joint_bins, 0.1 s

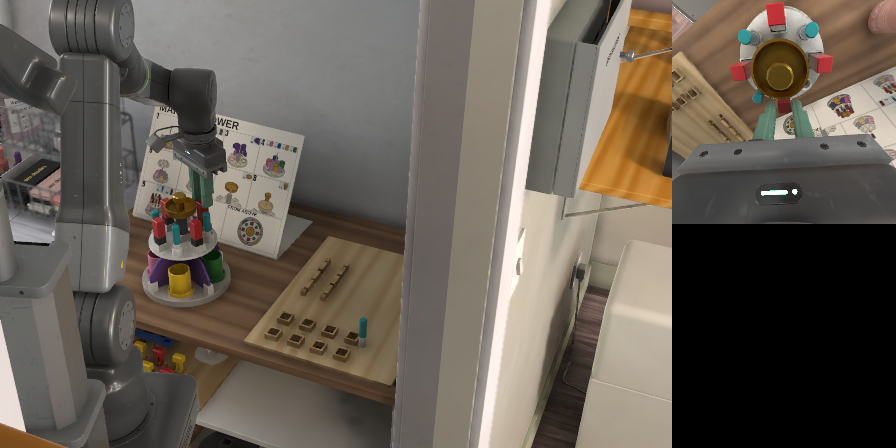R joints 1 31 90 0 59 -138, 520 -70 174, -1 1 -100, 69 73 0, 21. Torso joints 381. Base. Camera -1002 -455 1126, 84 7 -55, 9 -100 1

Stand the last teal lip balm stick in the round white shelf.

132 124 128 128 132 127 50 128 128 128 128
